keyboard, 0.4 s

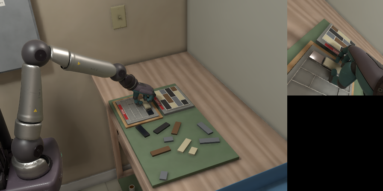R -57 928 1312, 0 100 0, 94 0 35, 11, tips 17 29 107, 17 64 108, 6 45 63, -10 43 56, -22 42 51. Base. Camera 969, -4 56 83, 100 7 0

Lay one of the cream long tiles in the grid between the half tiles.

> f4 w1 x11
